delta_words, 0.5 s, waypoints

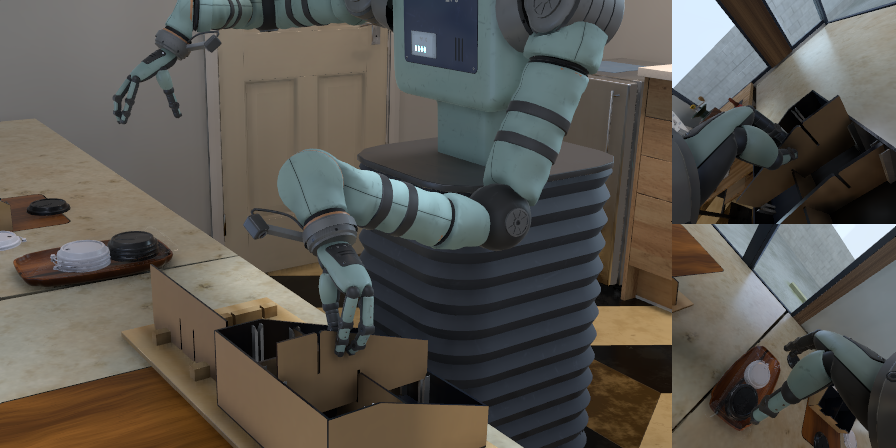R -323 279 1514, 0 100 0, -85 0 -52, 81, tips 13 -10 103, 18 89 104, 3 90 105. L 10 426 901, -5 98 -19, -59 13 80, 0, tips 13 -33 104, 20 -43 106, 4 -44 106. Base. Camera 556, 0 30 95, 100 0 0

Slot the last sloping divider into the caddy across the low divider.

R right 0 tipaway 0t500500500 L right 1 down 37 tipaway 0t501484493i498508497m500507496 B500499500
